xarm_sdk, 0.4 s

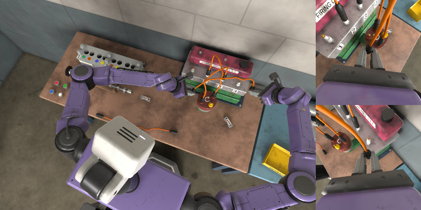R 634 -299 260, 27 58 -77, 92 -39 3, 17. L 529 -33 218, 37 -53 -76, -86 -52 -5, 17. Base. Camera 102 -110 1206, 28 19 -94, 43 -90 -5
right.set_servo_cartesian([633.6, -299.0, 260.2, 178.0, -39.7, 68.2])
right.set_gripper_position(156)
left.set_servo_cartesian([529.0, -33.2, 218.5, -176.1, -40.3, -61.5])
left.set_gripper_position(157)
base.move(0.0, 0.0, 0.0)

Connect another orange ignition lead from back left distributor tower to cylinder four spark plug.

right.set_servo_cartesian([645.8, -287.3, 264.2, 179.9, -44.9, 64.6])
right.set_gripper_position(2)
left.set_servo_cartesian([539.0, -45.3, 220.6, -180.5, -45.1, -55.0])
left.set_gripper_position(2)
base.move(-0.1, 0.0, 0.0)
